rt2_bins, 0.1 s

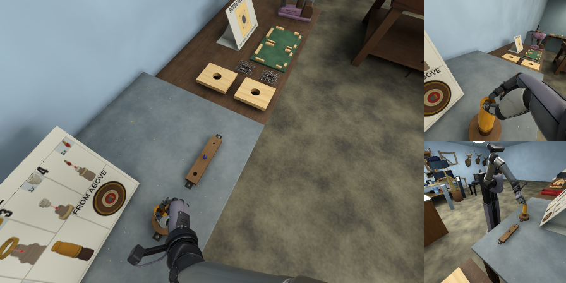R 545 -203 155, 64 11 -76, 18 -98 1, 3, tips 14 28 104, 13 50 105, 5 37 62, -8 34 56. Base. Camera 401 -162 689, 21 -45 -87, -88 -48 4

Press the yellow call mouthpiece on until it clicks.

0 128 128 128 128 128 128 250 130 129 128 129 125 128 128 128 128 128 128 128 128 128 128
